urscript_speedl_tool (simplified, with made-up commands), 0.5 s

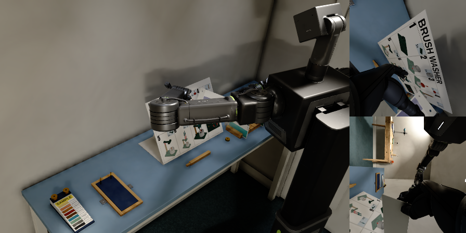R 333 879 1372, -86 51 10, -34 -41 -85, 0, tips 13 33 104, 19 44 104, 4 42 105, -8 35 47, -19 35 42. L 121 875 1351, 43 19 88, 25 -97 9, 81, tips 13 11 103, 20 -89 104, 5 -90 105, -8 -34 56, -18 -32 50. Base. Camera 1157, 5 58 81, 100 -8 0

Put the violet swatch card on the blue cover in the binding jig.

right: speedl(in_tool([-0.007, 0.068, 0.067, -0.09, -0.01, 0.00]), a=5)
right: rq_move(255)
right: set_thumb([0.000, 0.000, 0.000])
right: set_index([0.000, 0.000, 0.000])
right: set_middle([0.000, 0.000, 0.000])
right: set_ring([-0.002, 0.002, 0.000])
right: set_little([0.000, 0.000, 0.000])
left: speedl(in_tool([0.001, -0.001, -0.001, 0.00, 0.00, 0.00]), a=5)
left: rq_move(0)
left: set_thumb([0.000, 0.000, 0.000])
left: set_index([0.000, 0.000, 0.000])
left: set_middle([0.000, 0.000, 0.000])
left: set_ring([0.000, 0.000, 0.000])
left: set_little([0.000, 0.000, 0.000])
set_base([0.000, 0.000, 0.000])
